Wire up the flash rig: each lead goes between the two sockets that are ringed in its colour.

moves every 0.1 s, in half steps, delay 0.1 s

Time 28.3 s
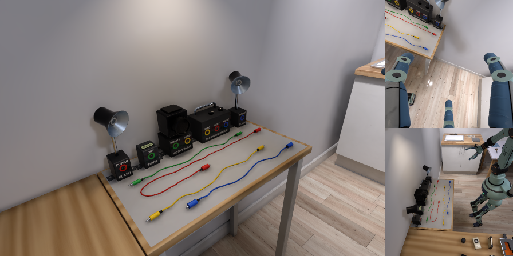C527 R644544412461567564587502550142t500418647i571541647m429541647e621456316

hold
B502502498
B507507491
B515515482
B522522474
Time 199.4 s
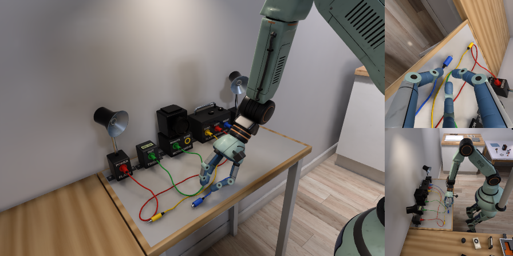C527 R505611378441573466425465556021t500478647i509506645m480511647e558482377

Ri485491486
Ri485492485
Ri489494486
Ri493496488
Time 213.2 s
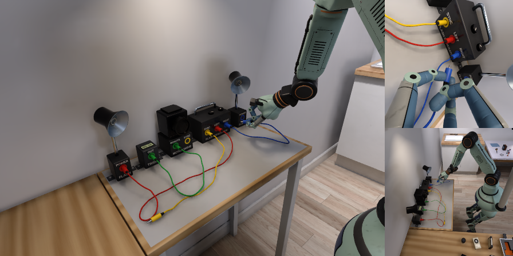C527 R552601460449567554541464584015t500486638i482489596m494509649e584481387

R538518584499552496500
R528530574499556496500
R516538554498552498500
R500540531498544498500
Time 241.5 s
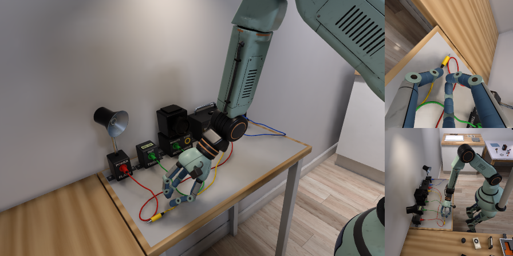C527 R477611366432568472435463566014t500479647i498499637m481511646e544486368

Ri485492485
Ri489494486
Ri493496488
Ri497498491
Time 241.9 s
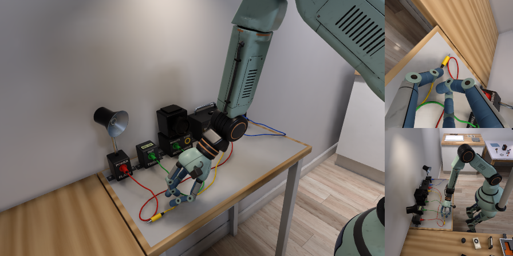C527 R477611366432568472435463566026t500479647i483490620m481511647e544486368

Ri498499492
Ri499499492
Ri499500492
Rt500504497i501500494
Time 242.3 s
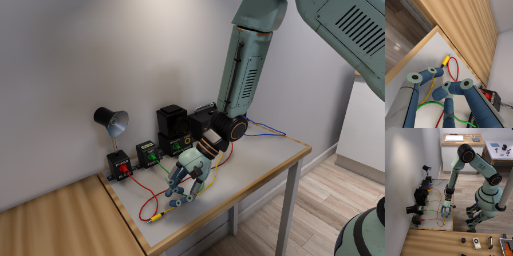C527 R477611366432568472435463566027t500479647i481489611m481511647e544486368

Rt500504496i500500492
Rt500504497i500500493
Rt500503496i500500492
Rt500503497i501501493
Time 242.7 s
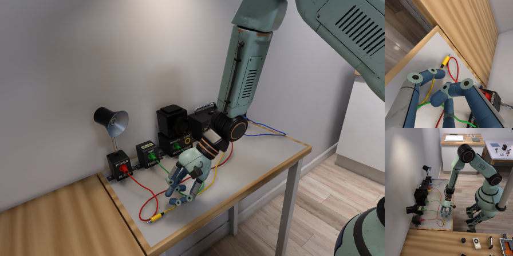C527 R477611366432568472435463566024t500484642i481489600m481511647e544486368

hold
hold
Ri500500499
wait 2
R493516487
R485530477
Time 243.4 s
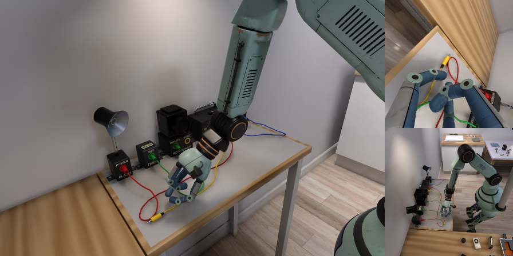C527 R477611366432568472435463566022t500486640i482490595m481511647e543487368

R480536476498502498500
R481534479
R485522487
R485508489
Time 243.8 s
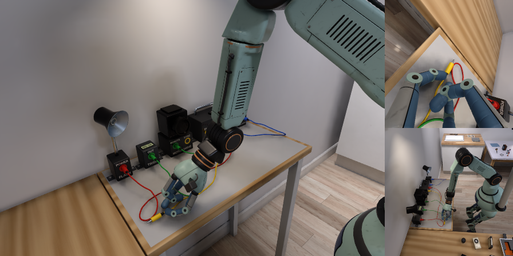C527 R473618361433568471435464567022t500486640i482490595m481511647e537492368

R487502488m499500500
R487502488
R488502490m497499501
R488500492m496499501
